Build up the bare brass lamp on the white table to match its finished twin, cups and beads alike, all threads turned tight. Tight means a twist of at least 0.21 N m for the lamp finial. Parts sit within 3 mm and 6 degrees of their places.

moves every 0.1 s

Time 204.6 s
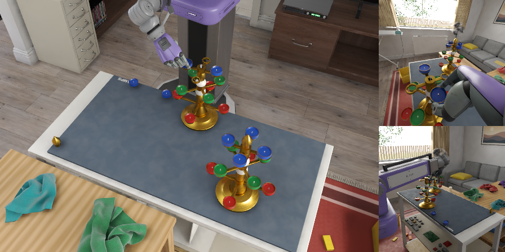C549 R498717515547586521538502408017t515519622i515570623m507533570r492529564l483531557e467678553

hold
R499499501
hold
Rt500508499i501492499r500500499l500500501
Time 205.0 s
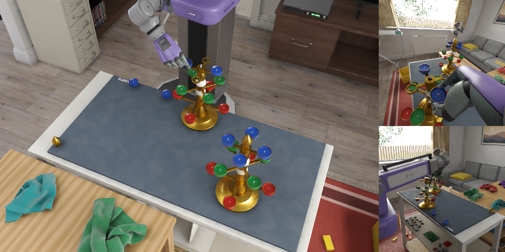C549 R498717515547586521538502408017t515519622i515570623m507533570r492529564l483531557e467678553

R499499501500499500500t500501500i500501500r500499500l501500500
Rt500499500r499500500l501500500
R499499501500499500500r500501500l501500500
Rt500499500i500500499r500501500l500500501
Rt500499500i500501500l500500501
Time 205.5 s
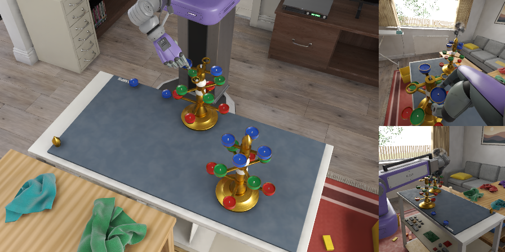C549 R498717515546586522539502408020t515518622i515572623m507533570r493529565l483531556e467678552

R494497500t500495499i500505500m500500501
R484493499500499500500t500493500i500510501m500502505r499500505l500500502
R470499498500497500500t500493500i500510500m500501510r499499506l500500509
R458514500499495500500t500496500i500507500m500502508r499501510l500500506
